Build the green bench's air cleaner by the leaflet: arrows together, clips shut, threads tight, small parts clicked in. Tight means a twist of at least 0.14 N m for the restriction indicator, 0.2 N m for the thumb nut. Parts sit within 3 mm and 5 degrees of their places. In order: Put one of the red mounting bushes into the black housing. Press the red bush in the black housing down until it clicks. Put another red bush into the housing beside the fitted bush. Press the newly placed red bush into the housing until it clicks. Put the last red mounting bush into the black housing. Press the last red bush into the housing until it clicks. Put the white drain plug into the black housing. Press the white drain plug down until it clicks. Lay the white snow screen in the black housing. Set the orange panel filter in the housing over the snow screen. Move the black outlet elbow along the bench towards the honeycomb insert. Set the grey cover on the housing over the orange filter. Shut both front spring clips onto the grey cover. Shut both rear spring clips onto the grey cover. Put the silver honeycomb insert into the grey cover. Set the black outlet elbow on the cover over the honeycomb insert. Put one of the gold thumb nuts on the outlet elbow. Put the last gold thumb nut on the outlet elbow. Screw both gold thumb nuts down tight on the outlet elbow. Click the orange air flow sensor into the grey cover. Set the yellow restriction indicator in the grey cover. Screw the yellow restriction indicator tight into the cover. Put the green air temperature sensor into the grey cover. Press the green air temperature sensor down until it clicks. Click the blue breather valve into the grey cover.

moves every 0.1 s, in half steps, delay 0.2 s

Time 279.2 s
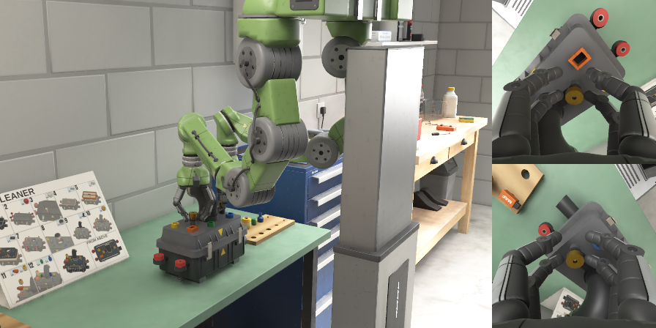C513 R483625671500600500522500403030t518477646i518523646m482523646r482477647e554578645 L459625636500600500402500483029t519523646i518477646m482477647r482523647e499586575

Rt500504500i500495500m500496500r500505500 L501500499500496500500t500495500i500506500m500505500r500495500
L503498497500492500500t500490500i500510500m500505500
Ri500496500m500496500r500504500 L501498499500496500500t500496500i500505500m500505500r500495500
Rt500503499i500494498m500493498r500507498 L501498499500504500500t500496500i500505500m500501500r500499500
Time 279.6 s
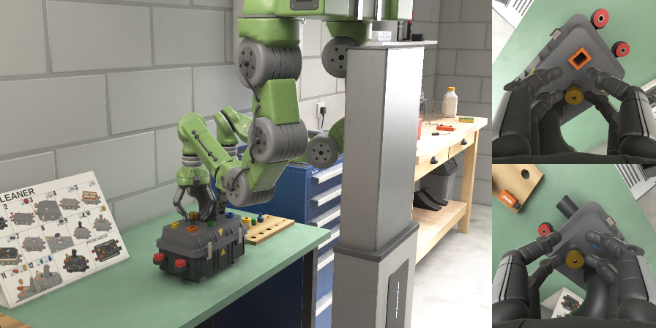C513 R483625671500600500522500403029t518477646i518522647m482522646r482478647e554578645 L459625637500600500402500481027t519522646i518478647m482478647r482522647e499586575

Rt500512495i500480491m500478491r500521491 L501500499500508500500t500496498i500508497m500509497r500491497
Rt500521490i500469483m500466482r500534482 Lt500480491i500528485m500530485r500469485
Ri500475486m500466482 L499500499500518500500t500468480i500544467m500548466r500452466
Rt500491505i500515507m500499501r500500501 L496498499500542500500t500467475i500542461m500554454r500446454
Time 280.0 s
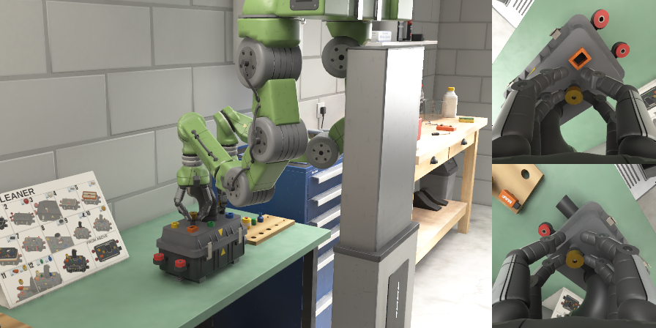C513 R483625671500600500522500403012t518485645i518512644m482520646r482482646e554578645 L459625636500600500402500482011t519514646i518487646m482481647r482520647e499586575

Rt500490505i500517508r500499501 L493496499501558501500t500474482i500534473m500549464r500451464
L492496500501564501500t500480487i500526481m500543473r500457473
Rm500497500 L494496500500550500500t499487491i500519487m500535480r500464480
Ri500502500m500496499 L497496500500526500500t499493495i500511494m500528487r500472487
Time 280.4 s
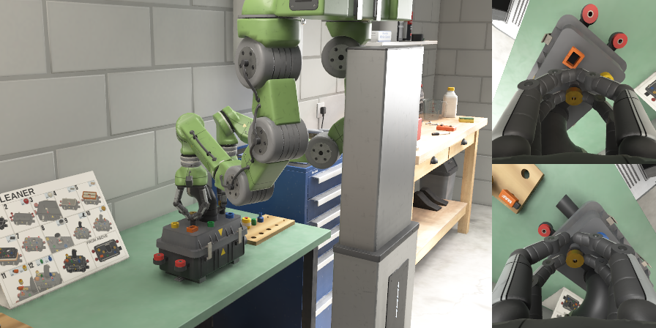C513 R483625671500600500522500403010t518485645i518511644m482521647r482481647e554578645 L458625636500600500400500507000t519506642i518498640m482484646r482517645e499585575

Lt500500499i500501499m500519493r500481493
Rm500495499r500502500 Lt500506502i500492503m500509497r500491497
Rr500502499 Lt500509503i500487505m500504499r500496499
Rm500495498r500503499 Lm500505498
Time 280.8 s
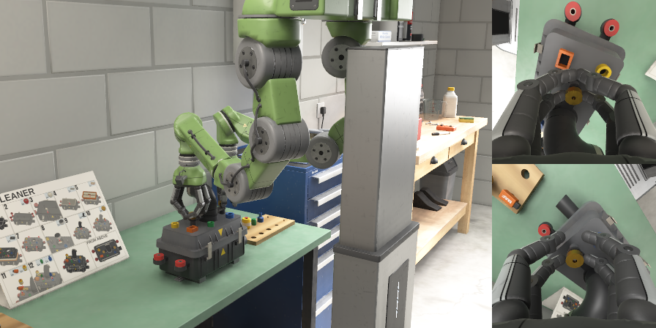C513 R483625671500600500522500403020t518482647i518518646m482520647r482480647e554578645 L457625636500600499404500529000t518509642i518497641m482482647r482518646e498584576

Rm500494498 Lt500486493i500518490m500531485r500469485
Lt500467479i500542467m500549464r500451464
Rr500504499 Lt500464472i500546456m500556450r500445450
Rm500493498 Lt500472478i500536465m500554453r500446453
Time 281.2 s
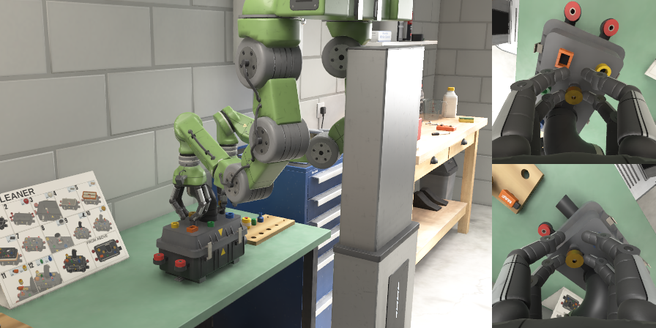C513 R483625671500600500522500403020t518482647i518518646m482520647r482480647e554578645 L457625636500600500404500529006t518513644i518490643m482482647r482518646e498584576

Lt500481487i500527479m500546467r500454468
Rr500504499 Lt500501500i500502499m500522490r500478490
Rm500492498 Lt500519505i500478508m500497500r500503500
Rr500505499 Lt500521506i500473508m500493501r500507501
Lt500516504i500477506m500493500r500507500
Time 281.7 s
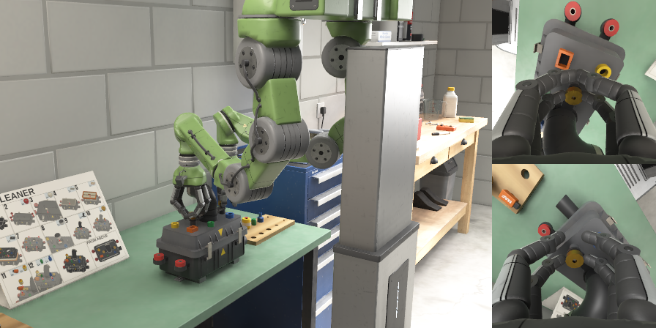C513 R483625671500600500522500403020t518482647i518518646m482520647r482481647e554578645 L457625636500600499404500528000t518508641i518498639m482483646r482517646e498584576

Li500490502m500494501r500506501
Rm500491497 Lt500500501m500498500r500502500
Rr500506498 Li500501500
Lt500498500m500501500r500499500
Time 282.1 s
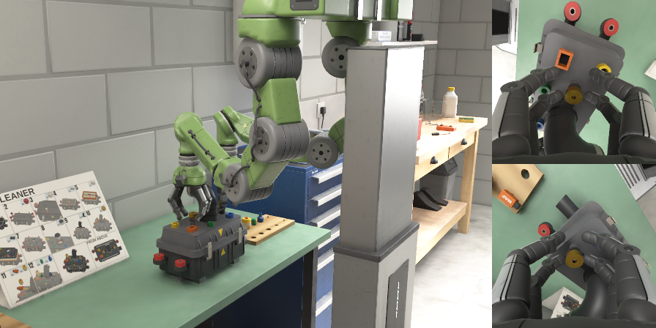C513 R483625671500600500522500403020t518482647i518518646m482520647r482481647e554578645 L457625636500600500404500529038t518527646i518473647m482476647r482524646e498584576

Li500502500
R500500500m500490497 L501500499
R499500499r500506498 Lt500499500
Li500501500
R499500496m500490497 L500498497
Rm500490497r500507498 Lt500499500i500501500
Rm500490497
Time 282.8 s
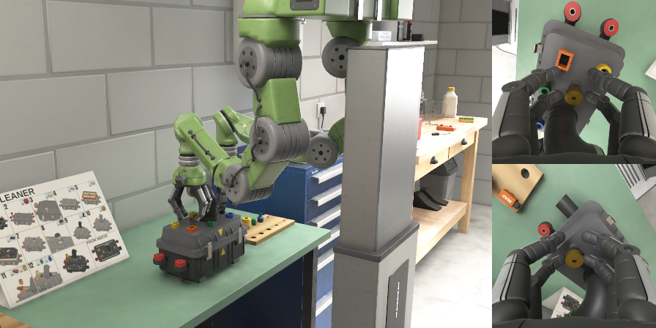C513 R482625671500600500522500403020t518482647i518518646m482519647r482481647e553578645 L457625636500600500404500529034t518525646i518475647m482476647r482524647e498584575

hold
Rr500508498
Rt500498500i500503500m500493497r500505498
R501498499t500494500i500507500m500498497r500501498
R501496499m500500498r500500498
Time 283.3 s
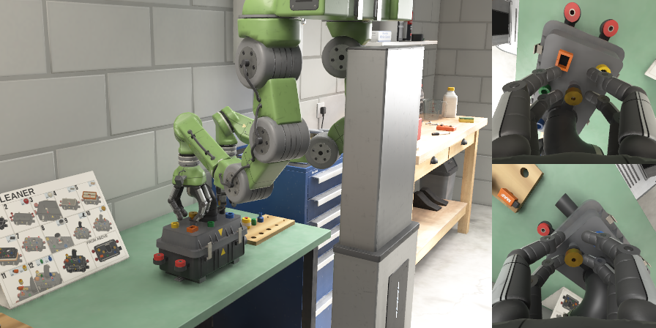C513 R482625670500600500522500403021t518481647i518518646m482518647r482481647e553579645 L456625636500600500404500529032t518524646i518476647m482476647r482524647e498584575

Rm500501498r500500498
Rm500502499r500499499
Rm500502500r500498500
Rm500503501
Rm500504502r500497501
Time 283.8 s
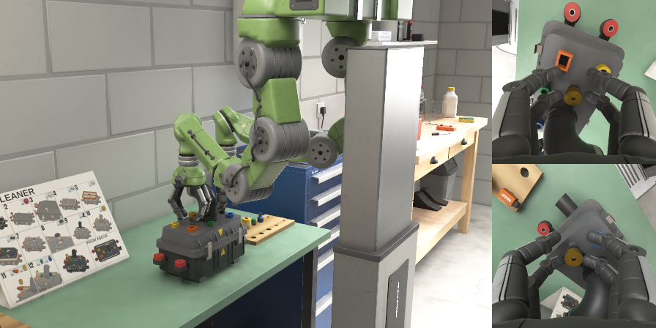C513 R482625670500600500522500403033t518476647i518525646m482520644r482479645e553578645 L456625636500600500404500529032t518524646i518476647m482476647r482524647e498584575

hold
Rr500498501
hold
Rm500501500
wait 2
R503474500t500501500i500499500r500501500 L500478500
R509452508500496500500m500499500 L493458499
R529462539500482500500 L462454485
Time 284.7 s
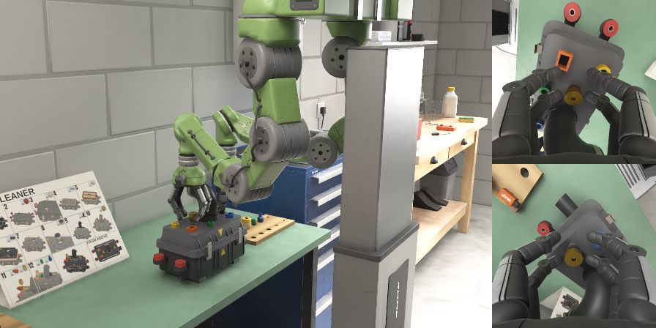C513 R482625670500600500522500403033t518476647i518525646m482524646r482476646e553578645 L456625636500600500404500529032t518524646i518476647m482476647r482524647e498584575

R550494572500468500500 L431464465
R549534593500454500500 L413478443
R536568600500446500500 L412490421
R518592599501440499500 L416502406
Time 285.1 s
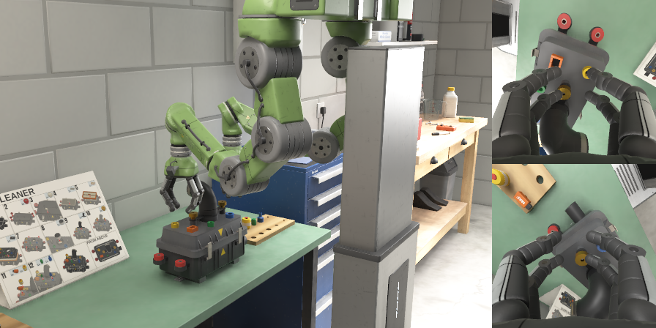C513 R487619678500600500534500406031t518477647i518524646m482524646r482476646e555575646 L449617633500600500404500529032t518524646i518476647m482476647r482524647e495579577

R499600592503440500500 L422506400
R483596579501448501500 L429510396
R476584569503458503500 L434512393500500503500
R478564551503472503500 L440514390
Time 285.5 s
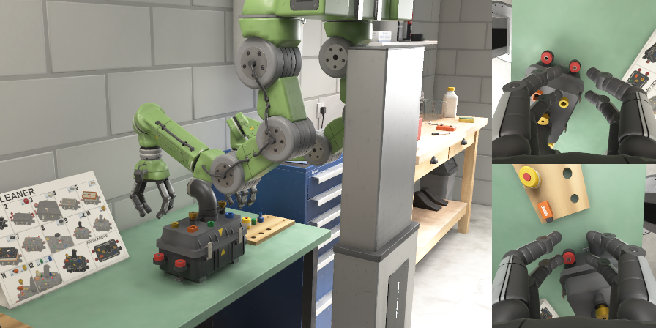C513 R491636698501600499568499427031t518477647i518524646m482523646r482476646e552578652 L431616615501600500404501529032t518524646i518476647m482476647r482524647e491577573

R482542530503484503500 L444514389
R489520514 L448512384
L454512384
L464510391
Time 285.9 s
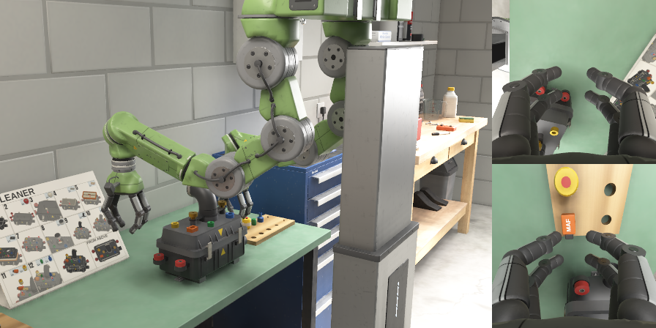C513 R487650710500600499583499444031t518477647i518524646m482523646r482476646e545580659 L418619593501600501404500529032t518524646i518476647m482476647r482524647e488577567

L474508407
L485504429
L494502455
L498500476
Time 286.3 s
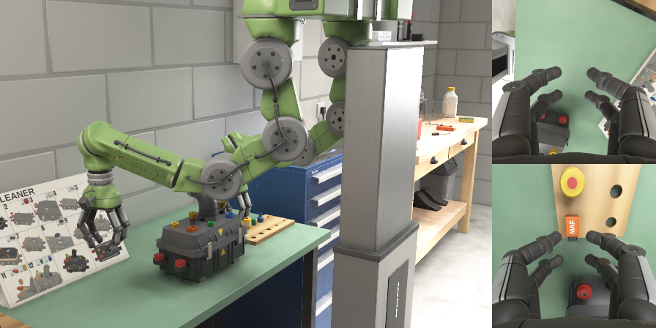C513 R486651710500600500583500444031t518477647i518524646m482523646r482476646e544580660 L410622570500600501404500529032t518524646i518476647m482476647r482524647e484577562

L501498493
hold
hold
hold
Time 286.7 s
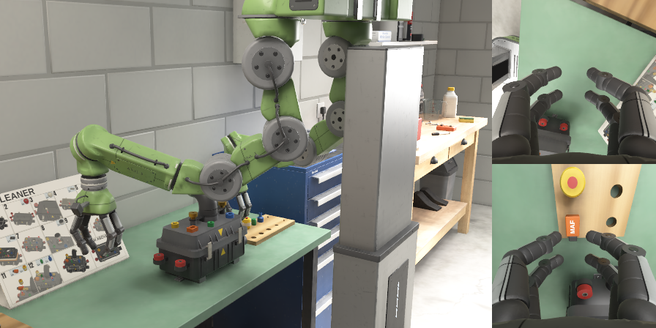C513 R486651710500600500583500444031t518477647i518524646m482523646r482476646e544580660 L408622564500600500404500529032t518524646i518476647m482476647r482524647e484577561

hold
R500522500501502499500
R499544501501504499500
R500552500
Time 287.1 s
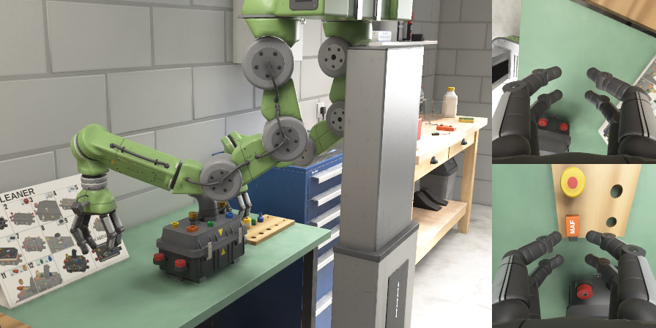C513 R486651710500600500583500444031t518477647i518524646m482523646r482476646e544580660 L408622564500600500404500529032t518524646i518476647m482476647r482524647e484577561

R501546501
R503534500
R503518500
R503508497
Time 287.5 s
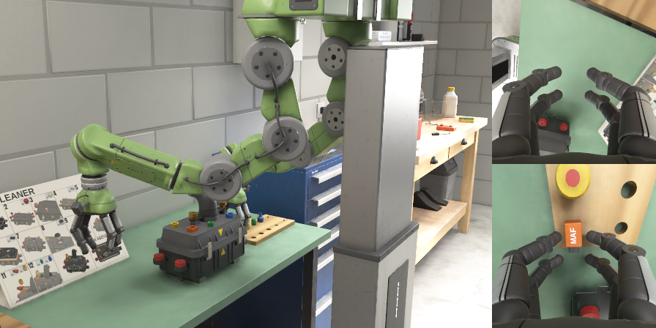C513 R486662711501600500582499443031t518477647i518524646m482523646r482476646e543582661 L408622564500600500404500529032t518524646i518476647m482476647r482524647e484577561

hold
hold
hold
R501500501t500505500i500496500m500496500r500504500
hold
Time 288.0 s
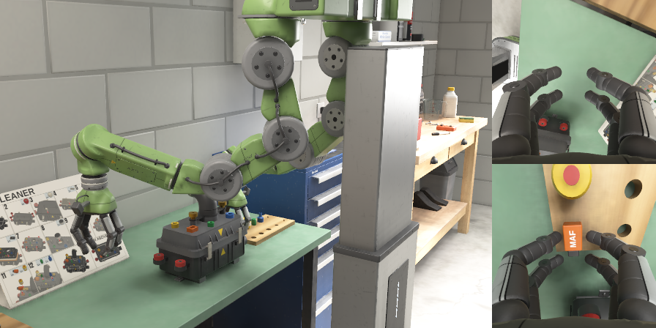C513 R486663710500600500582500443031t518477647i518524646m482523646r482476646e543583661 L409622564500600500404500529032t518524646i518476647m482476647r482524647e484577561

R503500500t500505500i500496500m500496500r500504500
Rt500501500i500499500m500499500r500501500
Rt500511496i500484495m500484495r500515495
Rt500524488i500467483m500467483r500533483
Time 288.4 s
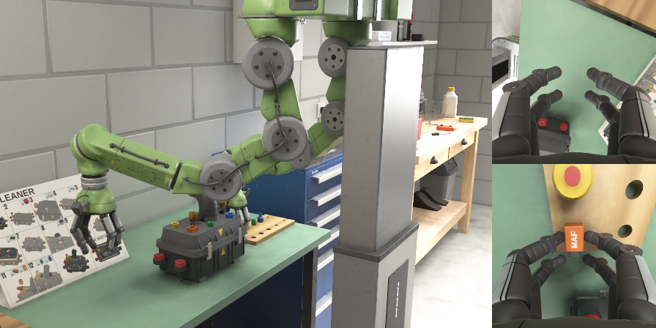C513 R486664711500600500582500443023t518482647i518520646m482520646r482480646e542583661 L408622564500600500404500529032t518524646i518476647m482476647r482524647e484577561

Rt500532481i500457472m500459473r500541473
Rt500527486i500463479m500476485r500524485
R501496499t500522490i500469485m500483492r500517492
R501480499t500519492i500473488m500487494r500513495
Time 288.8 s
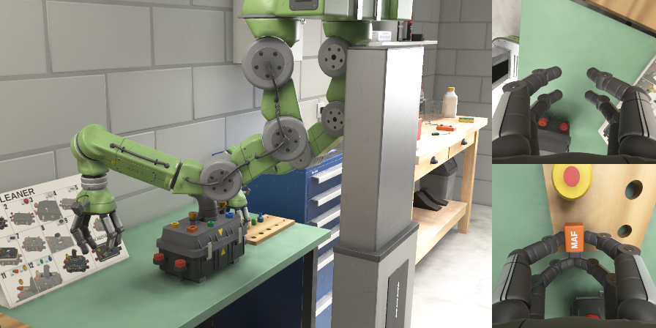C513 R486664711500600500582500443017t519484645i518518645m482505640r482495640e543583661 L408622564500600500404500529032t518524646i518476647m482476647r482524647e484577561

R501458499t500517493i500475489m500489495r500511495
R500436494t500515494i500478491m500492496r500508496
R501418487t500512496i500482494m500496499r500504499
R501396470t500510497i500486495m500499500r500501500
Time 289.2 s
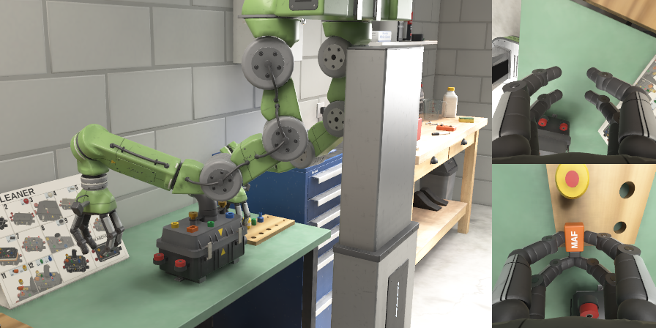C513 R486658710500600500582500443018t519484646i518518646m482505642r482494642e543582660 L408622564500600500404500529032t518524646i518476647m482476647r482524647e484577561

R503382452t500508498i500488497m500501501r500499501
R504382431t500506498i500491497m500503501r500497501
R505392412t500505498i500493498m500505502r500495502
R504406397t500504498i500495498m500506502r500494502
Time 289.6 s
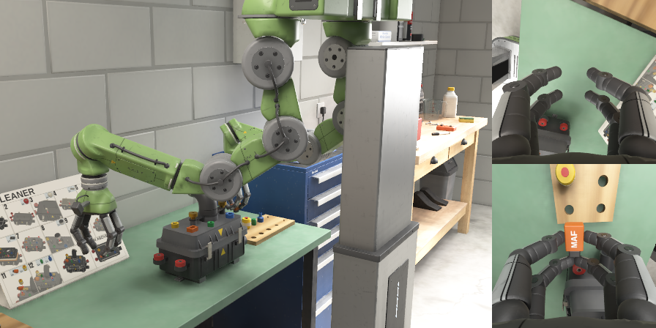C513 R486636703500600501582501443019t519483647i518518646m482507643r482493643e547579656 L408622564500600500404500529032t518524646i518476647m482476647r482524647e484577561

R501420385t500503499i500496499m500506502
R499436376t500502499i500496499r500495501
R495450369m500501500r500497501
R489464366t500504499i500493498r500501500
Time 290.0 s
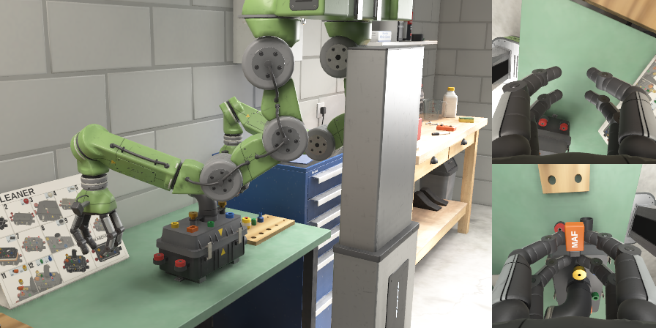C513 R486617682500600501582501443021t519483647i518519647m482512645r482487645e553573648 L409622564500600500404500529032t518524646i518476647m482476647r482524647e484577561

R482476362t500508497i500489496m500495498r500506498
R472490363t500511496i500485494m500491496r500510496e489486486 Le500502500
R460502367t500510496i500486495m500493497r500507497e469492486
R441518377t500508497i500488496m500498500r500502499e443506483 Le499500501
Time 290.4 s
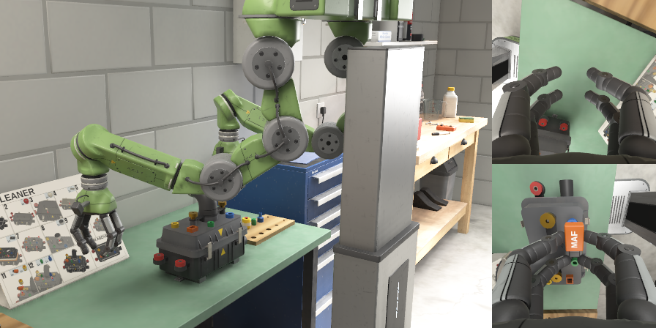C513 R483611654500600501582501443020t519483646i518519646m482511644r482489644e556571643 L409622564500600500404500529032t518524646i518476647m482476647r482524647e484577561

R426530390497502500500t500507498i500490497m500502501r500498501
R415538418t500506499i500492498m500503502r500497502
R412540447t499505499i501493498m500503501r500496502
R428534474t499504499i501495499m500504502r500496502
